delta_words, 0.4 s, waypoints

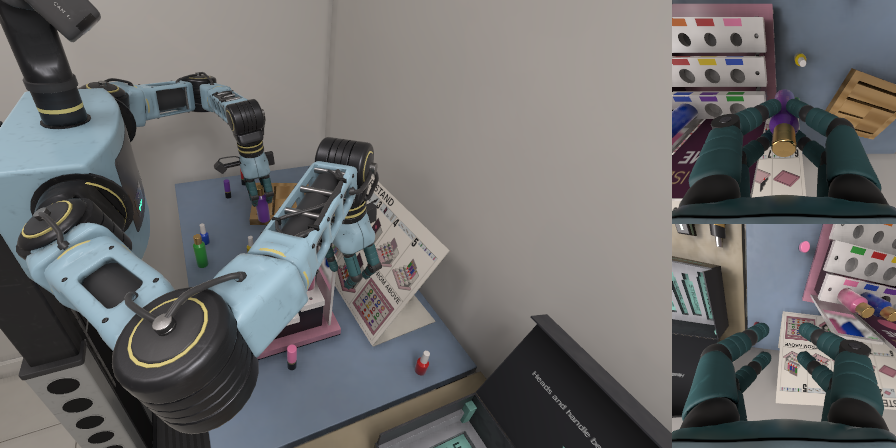R 58 458 465, 13 99 8, -55 0 83, 30, tips 19 -23 131, 19 23 131, -19 23 131, -19 -23 131. L -157 540 791, 10 99 4, -37 -1 93, 4, tips 19 10 130, 19 -11 130, -19 -12 130, -19 12 130. Base. Camera 767, 4 61 79, 100 -7 0

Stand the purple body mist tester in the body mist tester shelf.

R near 1 tipaway 0 open 1t500500500i500500500m500500500r500500500 L right 56 up 16 near 106 tipaway 1 tipright 3 close 4t499498499i500506498m500506498r500493497 B500500500
